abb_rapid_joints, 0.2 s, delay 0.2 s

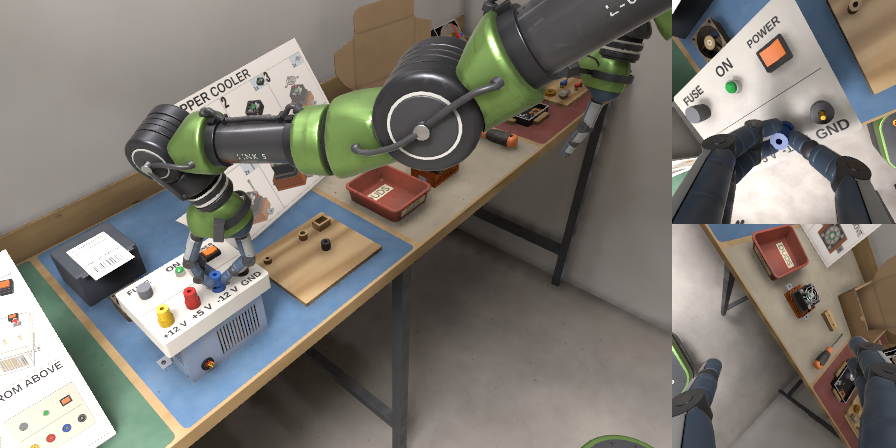R joints -14 -3 117 20 -113 31, 491 -79 217, 57 14 -81, 80 -30 51, 126, tips 0 -75 146, 12 74 147, -12 74 147. L joints 36 44 38 12 -106 27, 577 570 141, 11 20 -97, -46 -86 -23, 5, tips 0 12 145, 12 -10 146, -12 -11 146. Torso joints 826. Base. Camera -30 727 703, 66 -41 -63, -57 -82 -7
T_ROB_R: MoveAbsJ [-14.4,-2.7,116.6,19.9,-112.5,31.4], vmax, fine, tool0;
T_ROB_R: g_MoveTo 126.1;
T_ROB_R: Set_thumb [0.0,-74.9,145.6];
T_ROB_R: Set_index [11.5,73.7,146.7];
T_ROB_R: Set_middle [-11.5,73.7,146.7];
T_ROB_L: MoveAbsJ [36.1,43.8,38.0,12.0,-105.8,26.5], vmax, fine, tool0;
T_ROB_L: g_MoveTo 5.1;
T_ROB_L: Set_thumb [0.0,11.6,144.5];
T_ROB_L: Set_index [11.5,-10.4,146.0];
T_ROB_L: Set_middle [-11.5,-10.8,145.7];
Set_torso [825.7];
Set_base [0.0,0.0,0.0];

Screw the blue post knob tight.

T_ROB_R: Set_index [11.5,73.6,146.8];
T_ROB_R: Set_middle [-11.5,73.6,146.8];
T_ROB_L: MoveAbsJ [35.4,44.4,37.0,-0.3,-108.3,-0.9], vmax, fine, tool0;
T_ROB_L: g_MoveTo 0.0;
T_ROB_L: Set_thumb [0.0,-10.5,132.9];
T_ROB_L: Set_index [11.5,5.3,138.6];
T_ROB_L: Set_middle [-11.5,4.0,138.6];
Set_base [0.2,0.1,0.0];
